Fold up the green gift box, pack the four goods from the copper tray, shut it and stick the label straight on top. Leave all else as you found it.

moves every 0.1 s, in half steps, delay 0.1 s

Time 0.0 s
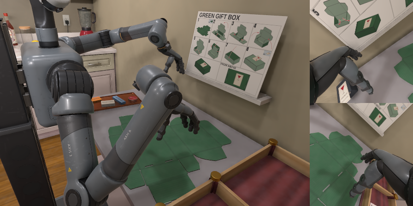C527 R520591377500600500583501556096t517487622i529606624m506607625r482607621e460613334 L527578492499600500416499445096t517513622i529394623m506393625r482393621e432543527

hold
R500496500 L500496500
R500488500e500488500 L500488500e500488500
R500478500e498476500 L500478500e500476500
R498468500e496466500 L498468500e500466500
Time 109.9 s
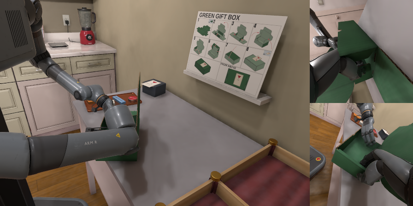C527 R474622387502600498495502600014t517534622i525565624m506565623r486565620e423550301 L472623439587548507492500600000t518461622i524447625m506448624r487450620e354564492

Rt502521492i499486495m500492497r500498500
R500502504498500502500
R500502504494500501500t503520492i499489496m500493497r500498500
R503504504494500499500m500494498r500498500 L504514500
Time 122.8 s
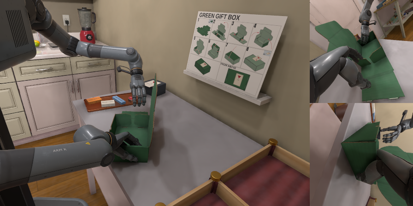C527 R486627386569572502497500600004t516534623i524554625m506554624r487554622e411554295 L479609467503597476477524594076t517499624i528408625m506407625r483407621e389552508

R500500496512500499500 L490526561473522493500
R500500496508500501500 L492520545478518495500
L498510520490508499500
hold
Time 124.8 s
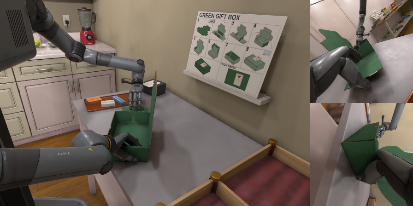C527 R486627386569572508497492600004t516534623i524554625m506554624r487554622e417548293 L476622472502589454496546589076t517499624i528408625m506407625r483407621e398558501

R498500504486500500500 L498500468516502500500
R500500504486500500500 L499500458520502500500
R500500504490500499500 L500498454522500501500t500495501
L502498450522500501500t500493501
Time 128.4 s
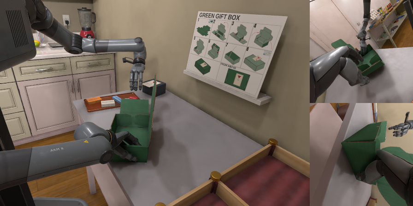C527 R485627387569572499497504600004t517534624i524554625m506554624r487553621e408558297 L477596480501593462499538593055t517488624i527418625m506417625r484417621e395549509

L520552515501500494500
L520556515501500494500
Rt504529488i499482492m500496499 L520556517501500494500
L520556517501500494500
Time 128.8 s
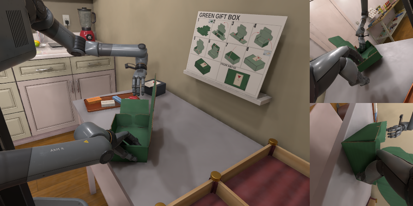C527 R486627387569572499497504600004t517534624i524554625m506554624r487553621e408558297 L481606483504593462501538593055t517489624i527418625m506417625r484417621e400551506

R500500500 L516542502501500494500
L507516477
L501498460
L497492455
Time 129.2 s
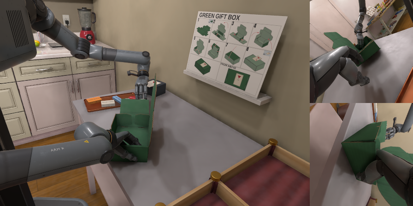C527 R486627387569572499497504600004t517534624i524554625m506554624r487553621e408558297 L484615483507592462503538593055t517489624i527418625m506417625r484417621e405553502

L498488453
L500484454e485504504
L502478452
L500474452
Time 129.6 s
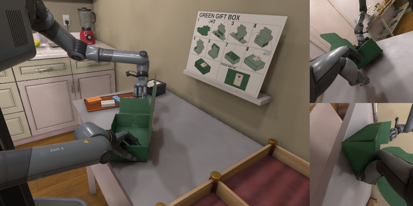C527 R486627387569572499497504600004t517534624i524554625m506554624r487553621e408558297 L484612473507593463503537593055t517489624i527418625m506418625r484417621e401555502

L500472452
L500476450
L498482447m500499500
L500486448
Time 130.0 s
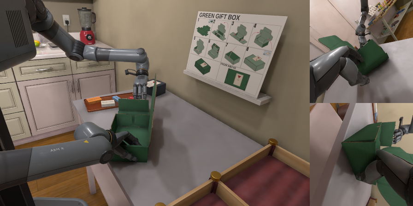C527 R486627387569572499497504600004t517534624i524554625m506554624r487553621e408558297 L484606460507593463503537593054t517489624i527418625m506418625r484417621e398557502

L500490450
L500498448
L500512450
L502522454
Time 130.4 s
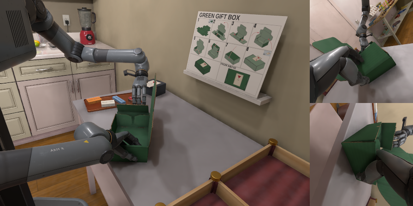C527 R486627387569572499497504600004t517534624i524554625m506554624r487553621e408558297 L484605449507593463503537593054t517489624i527419624m506417625r484417621e398559499

L501532462i500498500
L500542470
L498538480
L499518490
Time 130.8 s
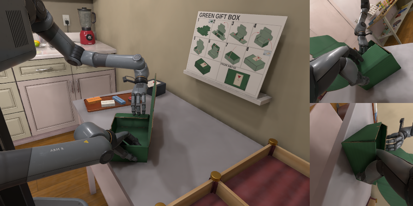C527 R486627387569572499497504600004t517534624i524554625m506554624r487553621e408558297 L484611441507592462503538593055t517489624i527417624m506417625r484417621e399562496

hold
Li500501500
hold
L500502498506500501500
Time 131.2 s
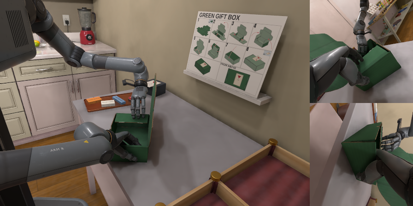C527 R485627387569572499497504600004t517534624i524554625m506554624r487553621e408558297 L484613440507592462503538593055t517489624i527417624m506418624r484417621e399562495

L501504492514498502500
L501504488520498502500r500504500
L499504488522498503500t500492499i500504500m500502500
L499506490524498501500t501482497i499510499m500505499
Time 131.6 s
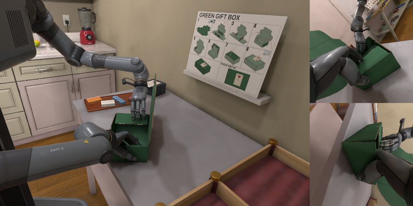C527 R485627387569572499497504600004t517534624i524554625m506554624r487553621e408558297 L484614439506596473501527596055t517488624i527418624m506417624r484419621e400562496

L501510494530498500500t502472494i499515498m500509498r500501500
Ri499482491r500497499 L500514498536498500500t502475494i499515498m500509499r500504500e517484508
L500516498536498500500t501480496m500505500
L500518498534498500500
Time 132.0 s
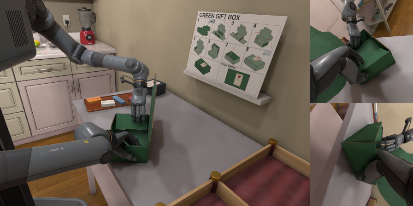C527 R486627386569572499497504600004t517533624i524553625m506554624r487553621e408558297 L484617439505600497499503600030t517473622i526428624m506427623r485423621e402559497

L500522500532498500500t501485497i499511499m500506500r500503500
L501522504524500501500t502483495i499511498m500507499r501508500
L501520506512500501500i499510498m500507499
L499516508500500500500t502484495m500505499r501507500
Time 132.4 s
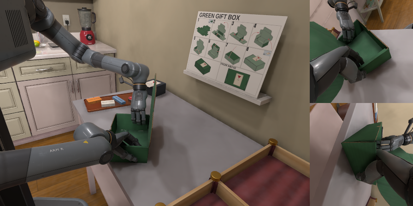C527 R486627386569572499497504600004t517533624i524553625m506554624r487553621e408558297 L484620441505598517498483599017t517468621i525436623m506433623r485429621e406558496

L499516510492500499500t502483495i499509498m500504499r500505500
L499516510492502501500t502485496i499508499m500504500r500504500
L499516508496500501500t502487496i500507499m500503500
Lt502490498i500505500m500502500
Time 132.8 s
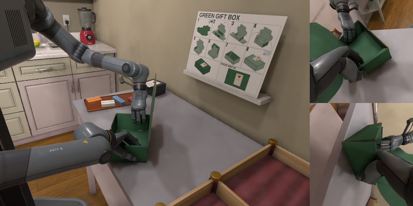C527 R485627387569572499497504600004t517534624i524554625m506554624r487553621e407558297 L484620441506599512499488599015t516467621i525436623m506434623r486435621e405558497

Lt502494499i500503500m500501500r500503499
Lt502497499i500501500m499500500r500502499
L497510506t501500500i500499500m500499500r500501500
Rt504527489 L497502506t501502500i500498500m500498500r500499500
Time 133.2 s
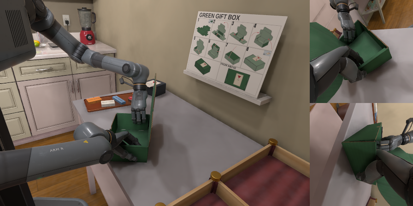C527 R485627387569572499497504600004t517534624i524554625m506554625r487553621e407558297 L484620441506599512498488599018t517469622i525435624m506434623r486436621e405558497

L499498506494502503500t501495499i500503500m500501500
L499498508483504508500t501486496i499509498m500503499r500501500
L501498508481504508500t502481494i499512497m500505499
Li499512496m500505498r500503499
